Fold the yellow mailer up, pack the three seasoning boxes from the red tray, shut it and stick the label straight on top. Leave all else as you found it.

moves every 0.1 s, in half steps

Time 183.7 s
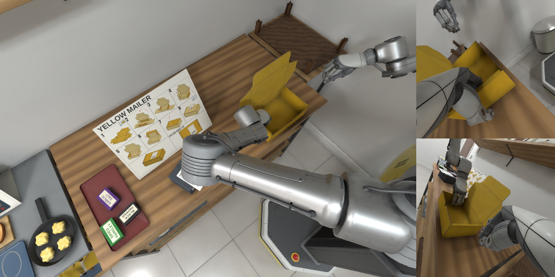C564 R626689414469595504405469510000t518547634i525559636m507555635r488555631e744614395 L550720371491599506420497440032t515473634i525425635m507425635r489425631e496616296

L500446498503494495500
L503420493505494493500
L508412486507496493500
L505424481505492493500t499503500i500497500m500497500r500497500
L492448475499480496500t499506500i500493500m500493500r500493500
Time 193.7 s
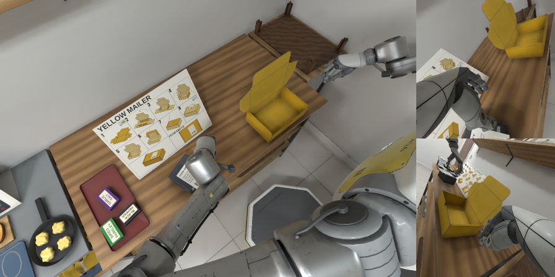C564 R626689414469595504405469510000t518547634i525559636m507555635r488555631e730601380 L494691326499600501502501400066t512490634i525408635m507408635r489407631e466608223

L422500434500460498500
L419500439500462500500
L413500442500462500500
L410502446498462500500
L406502447498460500500
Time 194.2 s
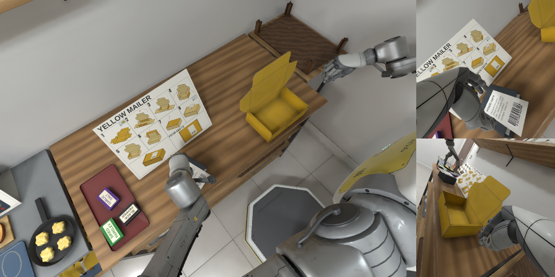C564 R626689414469595504405469510000t518547634i525559636m507555635r488555631e730601380 L475691312500600500533500406066t512490634i525408635m507408635r489407631e471599210

L404502449500460502500
L402502452500462502500e506476487
L402502450500462502500
L404502449500464502500
L405504445500470500500
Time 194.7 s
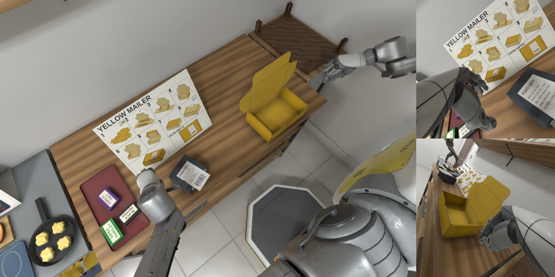C564 R626689414470595504405469510000t518547634i525559636m507555635r488555631e730601380 L446692298500600500566500425066t512490634i525408635m507408635r489407631e473593205

L407504445500478500500
L407504441
L408506439
L410508438
L417508443
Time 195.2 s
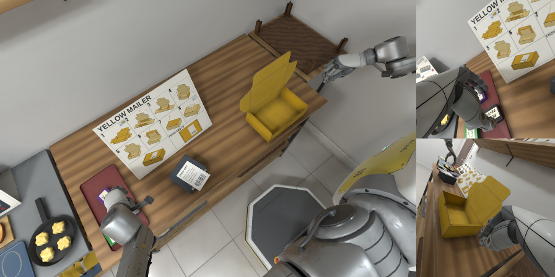C564 R626689414470595504405469510000t518547634i525559636m507555635r488555631e730601380 L422694283501600500573500432066t512490634i525408635m507408635r489407631e474591204

L447504464
L481500485
hold
hold
hold
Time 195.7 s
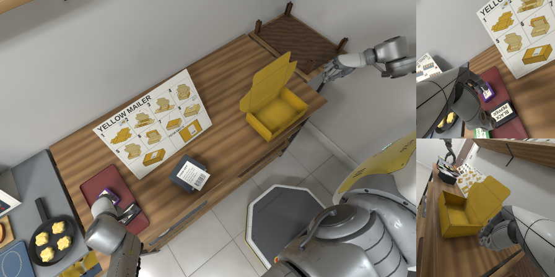C564 R626689414470595504405469510000t518547634i525559636m507555635r488555631e730601380 L414695279501600500573500432066t512490634i525408635m507408635r489407631e473591204

L502498500
hold
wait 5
L500544498i500501500m500501500r500501500
L497588496t500498500r500502500
L497602496t500493500i500504500m500502500
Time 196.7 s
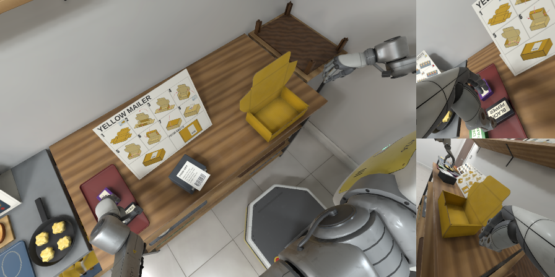C564 R626689414470595504405469510000t518547634i525559636m507555635r488555631e730601380 L414703279501600500573500432065t512490634i525409635m507409635r489408631e473599205

L497590496t500498500i500501500
L502574498t500496500i500503500m500502500
L504558499t500502500i500499500m500501500
L502532500
Li500499500
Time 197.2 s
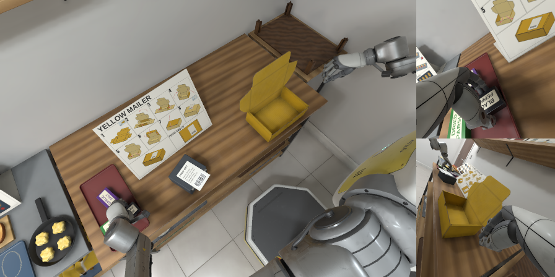C564 R626689414470595504405469510000t518547634i525559636m507555635r488555631e730601380 L414721278501600500573500432060t512487634i525410635m507410635r489409631e474616207

hold
L502498498t500499500i500502500m500502500r500502500
Lt501496500i500505500m500505500r500505500
Li500505500m500505500r500505500
Lt501496500i500505500m500505500r500505500
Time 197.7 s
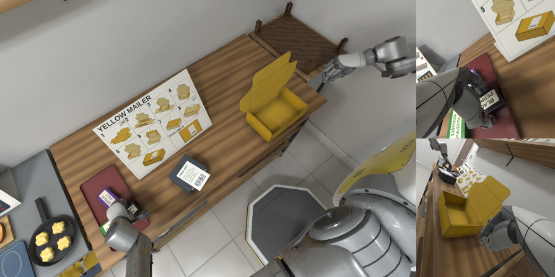C564 R626689414470595504405469510000t518547634i525559636m507555635r488555631e730601380 L414722278500600500573500432054t513485634i525414635m507415635r489413631e474616207

Lt501496500i500505500m500505500r500505500
Lt501496500i500505500m500505500r500505500
Lt500500499i500501500m500501500r500505500
Lt500492499i499503499m500501499r500505500
Lt501482498i499507499m500503499r500502500
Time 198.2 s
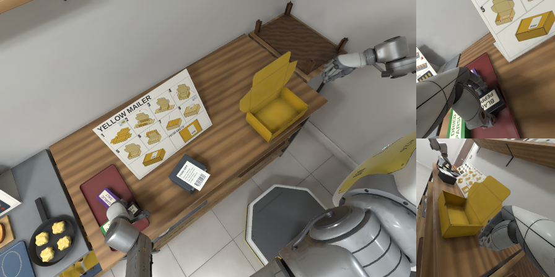C564 R626689414470595504405469510000t518547634i525559636m507555635r488555631e730601380 L414722278500600500573500432049t513484634i525418635m507418635r489419631e474616207

Lt502476496i499511498m500505499r500502499
Lt502478496r500503499
Lt502477496i499513498m500508499
Lt501478496
Lt501478495m500508498
Lt501477495
Lt501477495
Lt501477495
Lt501477495
Lt501477495
Lt501477495
Lt501477495
Lt501477495
Lt501477495
Lt501477495
Lt501477495
L504482499t501477495
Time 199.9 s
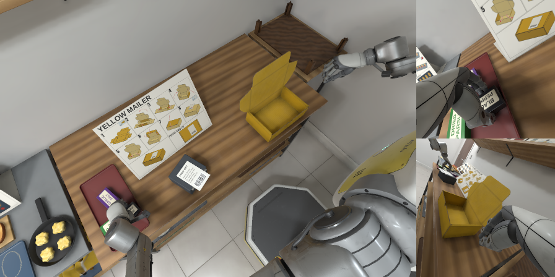C564 R626689414470595504405469510000t518547634i525559636m507555635r488555631e730601380 L414721278500600500573500432046t513482634i525419635m507419635r489419631e474616207

L504440501t501477495
L514406508500504500500t501477495e488410492
L536400518500514500500t501477495e491400493
L558410529500520500500t501477495
L575428536500524500500t501477495
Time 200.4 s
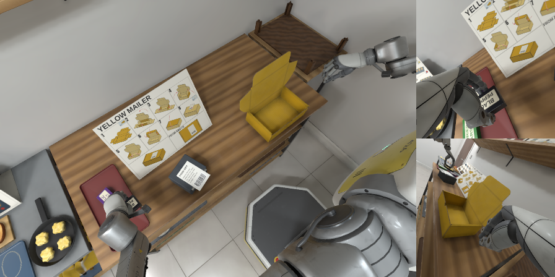C564 R626689414470595504405469510000t518547634i525559636m507555635r488555631e730601380 L422700283499600500566501425046t513482634i525419635m507419635r489419631e473597204

L586446542500526498500t501477495m499507498
L591466545500530498500t501477495
L593480547500532498500t500477496i500512498
L598486548500534498500t500477496
L602486552502534498500t500477496
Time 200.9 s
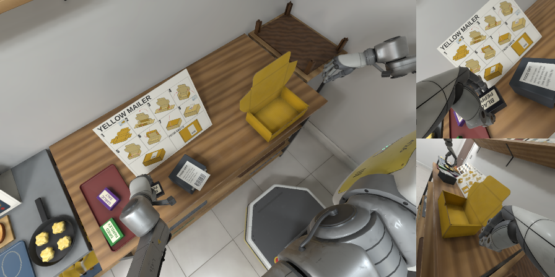C564 R626689414470595504405469510000t518547634i525559636m507555635r488555631e730601380 L443693294499600499546500411047t513482634i525419635m506419635r489419631e474590204

L602490553502534498500t500477495
L603492555500534500500t500477495
L601492556500534500500t500477495
L599494558500532498500t500477495e480518536
L596496561502532498500t500477495e477524544
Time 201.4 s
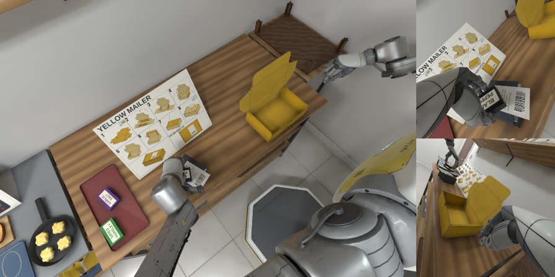C564 R626689414470595504405469510000t518547634i525559636m507555635r488555631e730601380 L472691310500600500515500401046t513482634i525419635m506419635r489419631e470593210

L594498563502534500500t500477495
L592498563500534500500t500477495
L592498563500534498500t500477495
L590498564500534498500t500477495
L588498564500534500500t500477495
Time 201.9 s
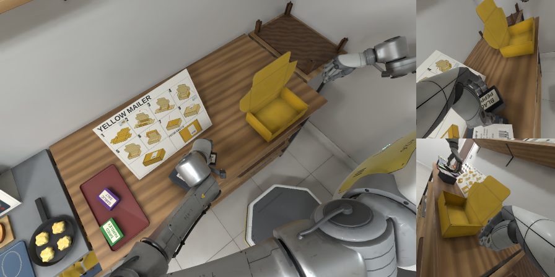C564 R626689414470595504405469510000t518547634i525559636m507555635r488555631e730601380 L496692327500600500484500401046t513482634i525419635m506419635r489419631e465602226

L590498566500534500500t500477495e479526593
L590498566502534498500t500477495e485524600
L588500566502534500500t500477495e489524603
L588500564500534500500t500477495
L590500564500532500500t500477495
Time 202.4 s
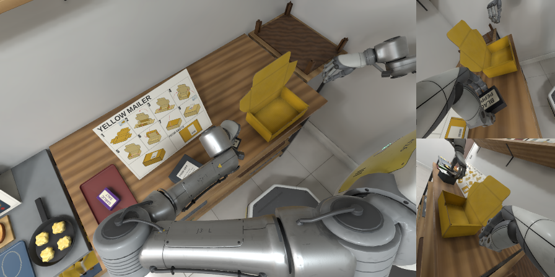C564 R626689414470595504405469510000t518547634i525559636m507555635r488555631e730601380 L517692343499600500457500410046t513482634i525419635m506419635r489419631e461609252

L588498566502530500500t500477495
L588500566502526498500t500477495
L588500564500520498500t499477495m500507498
L588502564500518500500t499477495e529516613
L588502564502518500500t499477495e537512611
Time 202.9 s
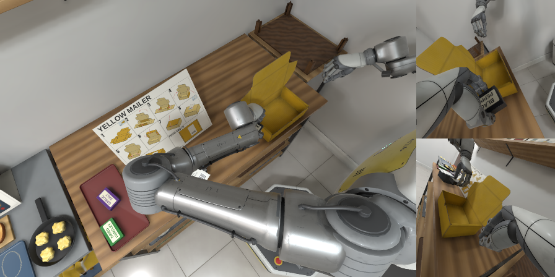C564 R626689414470595504405469510000t518547634i525559636m507555635r488555631e730601380 L543693362500600499437499423046t513482634i525419635m506419635r489419631e466614281

L588504564502518500500t499477495
L586504564502518500500t499477495
L586506564502518500500t499477495
L588504564502518500500t499477495
L586506564502518500500t499477496
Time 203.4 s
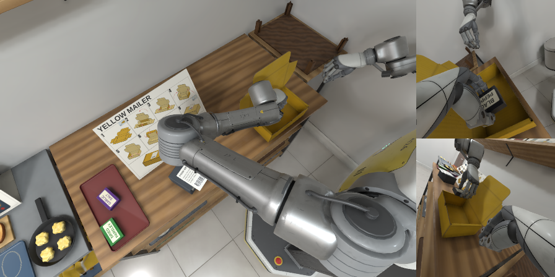C564 R626689414470595504405469510000t518547634i525559636m507555635r488555631e730601380 L566695380500600500425499434046t513482634i525419635m506419635r489419631e480616309

L574504554502516500500t499477495
L542500529t499477495
Lt499477495
Lt499477495
Lt499477495
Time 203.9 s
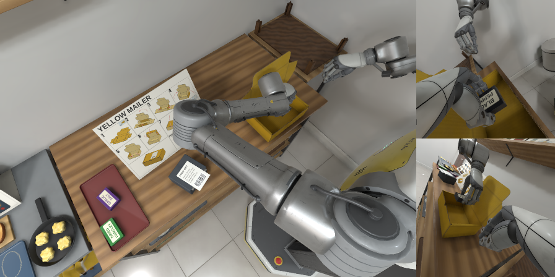C564 R626689414470595504405469510000t518547634i525559636m507555635r488555631e730601380 L574696385500600500421500438046t513482634i525419635m506419635r489419631e488615319

L500498498t499477495
Lt499477495
Lt499477495
Lt499477495
Lt499477495
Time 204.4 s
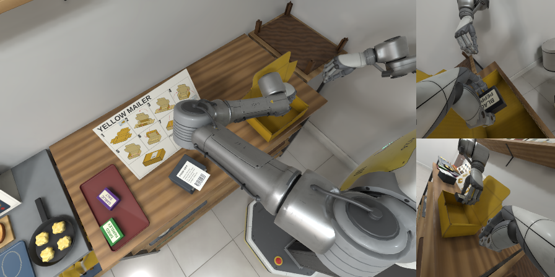C564 R626689414469595504405469510000t518547634i525559636m507555635r488555631e730601380 L574696386500600500421500438046t513482634i525419635m506419635r489419631e489615319

Lt499477495
Lt499477495
Lt499477495
Lt499477495
Lt499477495
Lt499477495
Lt499477495
Lt499477495
Lt499477495
Lt499477495
Lt499477495
Lt499477495
Lt499477495
Lt499477495
Lt498477495
Lt498477495
Lt498477495
Lt498477495
Lt498477495
Lt498477495
Lt498477495
Lt498477495
Lt498477495
Lt498477495
Lt498477495
Lt498477495
Lt498477495
Lt498477495
Lt498477495
Lt498477495
Lt498477495
Lt498477495
Lt498477495
Lt498477495
Lt498477495
Lt498477495
Lt498477495
Lt498477495
Lt498477495i498513497
Lt498477495
Lt498477496m500507499
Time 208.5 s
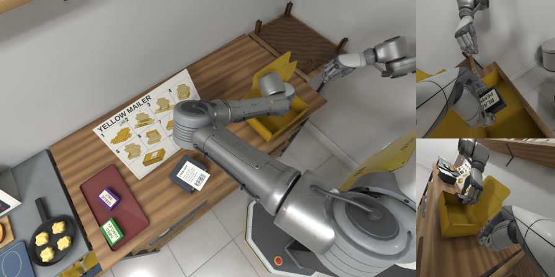C564 R626689414469595504405469510000t518547634i525559636m507555635r488555631e730601380 L574696386500600500421500438046t513482634i525419635m506419635r489419631e488615319

Lt498477495i499512498
Lt498477495
Lt498477495
Lt498477495
Lt497477495
Lt497477495
Lt497477495
Lt497477495
Lt497477495m500507498
Lt497477495
Lt497477495
Lt497477495
Lt497477495
Lt497477495
Lt497477495i500512498
Lt497477495
Lt497477495
Lt497477495
Lt497477495
Lt497477495
Lt497477495
Lt497477495
Lt497477495
Lt497477495
Lt497477495
Lt497477495
Lt497477495
Lt497477495
Lt497477495
Lt497477495
Lt497477495
Lt497477495
L500504498t496477495
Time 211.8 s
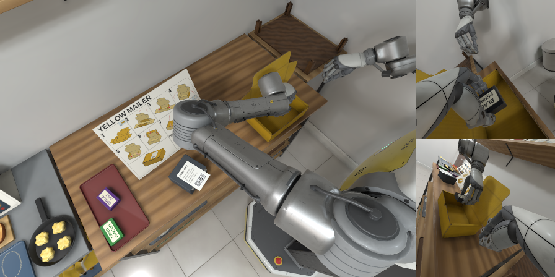C564 R626689414469595504405469510000t518547634i525559636m507555635r488555631e730601380 L574696386500600500421500438046t513482634i525419635m507419635r489419631e488615319

L503538506t496477495
L506578511t496477495
L506596509t496477495e534558508
L500592502t496477495e531556503
L500574498t496477495
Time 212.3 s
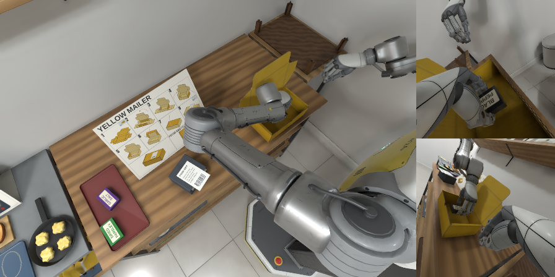C564 R626689414470595504405469510000t518547634i525559636m507555635r488555631e730601380 L574714388500600500421500438046t513482634i525419635m507419635r489419631e495626320

L499552496t497481497i499510499m500505499r500502500
L499528496t499493499i500504499m500502499r500501500
Lt500501500i500500499m500499500r500499500
Li500499500
Li500499500m500499500r500499500
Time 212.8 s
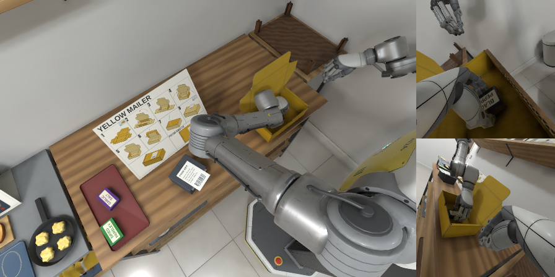C564 R626689414469595504405469510000t518547634i525559636m507555635r488555631e730601380 L574722388500600500421500438050t513484634i525418635m507418635r489418631e497632319

Lt500500499i500499500m500499500r500499500
Lt500502500i500497500m500497500r500497500
Lt499504500i500496500m500496500r500496500
Lt500503500
Lt500499500r500498500
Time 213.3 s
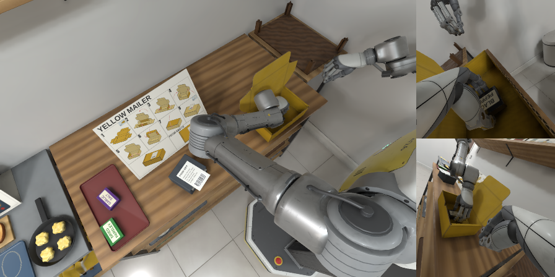C564 R626689414469595504405469510000t518547634i525559636m507555635r488555631e730601380 L574721388500600500421500438056t512487634i525414635m507414635r489414631e497632319

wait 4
L499498496
hold
L499498496
hold
hold
hold
L499456496
L499416496
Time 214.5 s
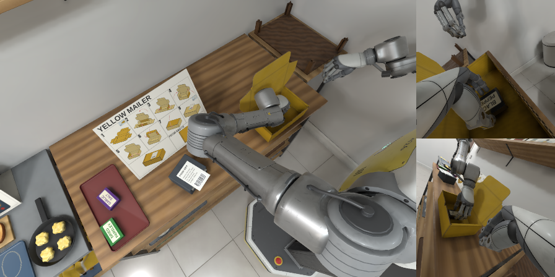C564 R626689414469595504405469510000t518547634i525559636m507555635r488555631e730601380 L574716388500600501421500438056t513486634i525413635m507413635r489413631e496630319

L494394489
L488398480
L475422470498492500500
L463450462498484498500
L444468447500478498500
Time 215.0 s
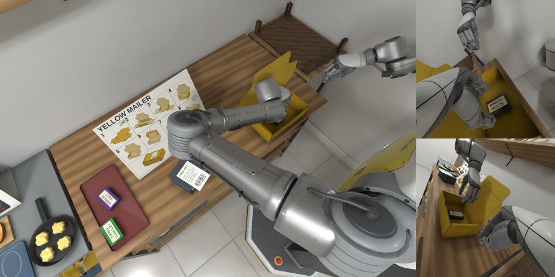C564 R626689414469595504405469510000t518547634i525559636m507555635r488555631e730601380 L568696381500600500426500432056t513485634i525413635m507413635r489413631e485619313

L428474437500476500500t500501500i499498500m499498500r500498500
L419482431500476500500t499505500i499495500m499495500r500495500e442496409
L415486427498478500500t499508500i500492500m500492500r500491500e445488404
L414490425498478500500t498510500i500490500m500490500r500490500e450490397
L412490426498478500500t498510500i500489500m500490500r500489500
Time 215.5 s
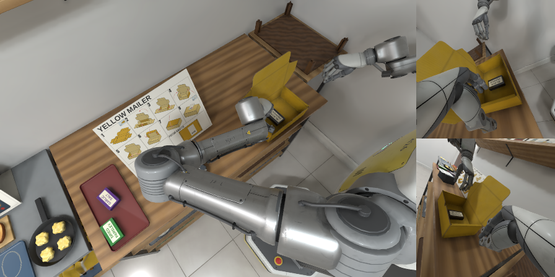C564 R626689414469595504405469510000t518547634i525559636m507555635r488555631e730601380 L547692364500600501442501419075t511495634i525403635m506403636r489402631e470619288

L412494426500478500500t498511500i500489500m500489500r500490500
L413496428500478500500t498511500i500491501m500489500r500490500
L413498428498472500500t498510499i500494501m500490500r500490500
L413498432498468500500i500495499
L413500432498466500500
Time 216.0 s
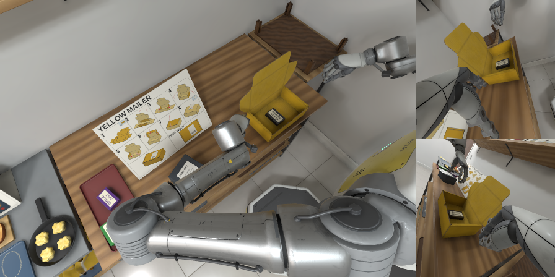C564 R626689414469595504405469510000t518547634i525559636m507555635r488555631e730601380 L523691346500600500464501407103t509510633i525392636m506388636r489387632e463616258

L411500432500466500500i500496499e499474397
L411498432500468500500
L411498432498468502500
L412500434498466502500
L412500436500466500500
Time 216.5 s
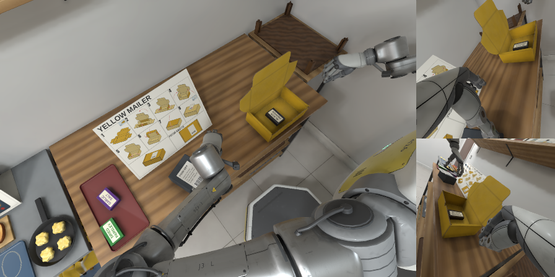C564 R626689414469595504405469510000t518547634i525559636m507555635r488555631e730601380 L500691329500600500494500400103t509510633i525389635m506388636r489387632e464608231

L412500434500466500500
L412500434500466500500
L412500436500468502500
L408500439500468502500
L407502441500466500500e514462463
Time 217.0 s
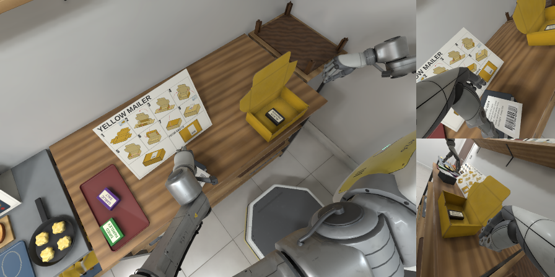C564 R626689414469595504405469510000t518547634i525559636m507555635r488555631e730601380 L476691313500600500524500403103t509510633i525389635m506388636r489387632e469599213

L407502443500464500500
L405502445498466502500
L405502443498466502500
L407502443500466500500
L409502441500466500500
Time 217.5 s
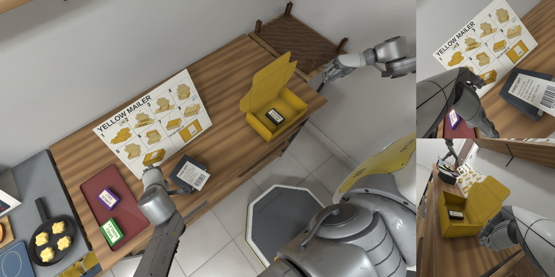C564 R626689414470595504405469510000t518547634i525559636m507555635r488555631e730601380 L451692299501600500553500415103t509510633i525389635m506388636r489387632e473591206

L408502439500466502500
L412502438500468502500
L414502434500480502500
L415502431
L415504429
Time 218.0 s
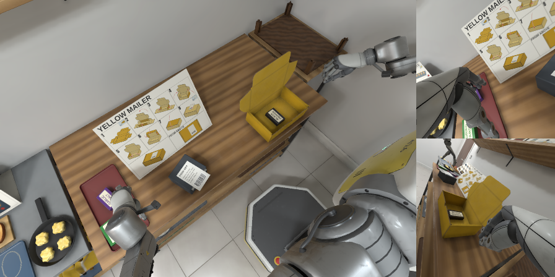C564 R626689414470595504405469510000t518547634i525559636m507555635r488555631e730601380 L430692284500600500567500426103t509510633i525389635m506388636r489387632e475587202

L415504431
L415504431
L415504431
L415504431
L422504436
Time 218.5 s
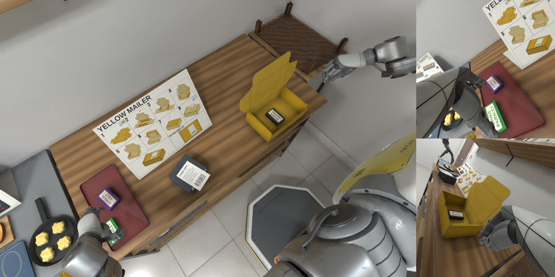C564 R626689414470595504405469510000t518547634i525559636m507555635r488555631e730601380 L405694264500600501567500426103t509510633i525389635m506388636r489387632e474588204

L451500460
L483498485
hold
hold
hold
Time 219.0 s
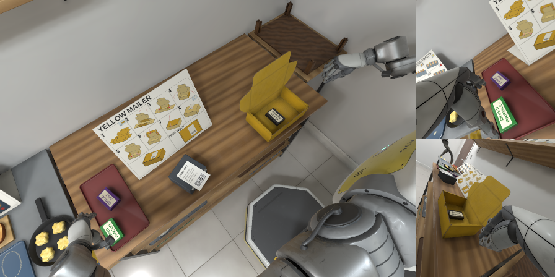C564 R626689414470595504405469510000t518547634i525559636m507555635r488555631e730601380 L400694261500600500567500426103t509510633i525389635m506388636r489387632e473589206

hold
hold
L504500499
hold
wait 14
L502542500
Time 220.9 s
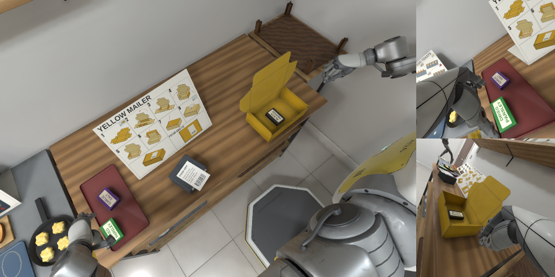C564 R626689414470595504405469510000t518547634i525559636m507555635r488555631e730601380 L401695261500600500567500426103t509510633i525389635m506388636r489387632e473589205

L500584500
L500600500
L500586498
L502572498
L504556497
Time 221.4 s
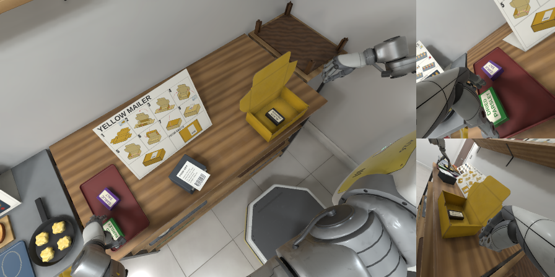C564 R626689414470595504405469510000t518547634i525559636m507555635r488555631e730601380 L400716261501600500567500426103t509510633i525389635m506388636r489387632e472609208

L502530500
hold
hold
Lt501496501i500501500m500501500r500501500
L502498500t501493501i500504500m500504500r500505500
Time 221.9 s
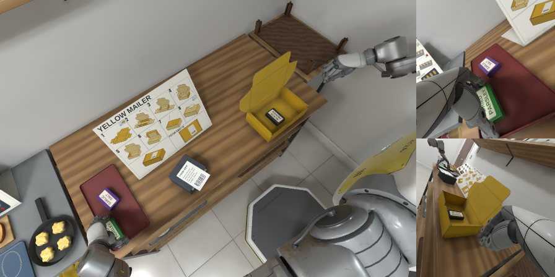C564 R626689414470595504405469510000t518547634i525559636m507555635r488555631e730601380 L400720261500600500567500426102t509508633i525391636m506388636r489388632e473613209

Li500503500
Lt501495500i500499499m500504500r500504500
Lt501495500i500492498m500504500r500504500
Lt501495501m500504500r500504500
Lt500501500m500504500r500504500
